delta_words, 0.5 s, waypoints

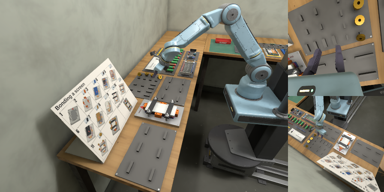R 66 524 948, -42 88 21, 45 0 89, 39. Base. Camera 619, -2 60 80, 100 3 0

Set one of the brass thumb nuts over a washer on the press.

R left 37 down 35 away 123 cw 16 B500500500
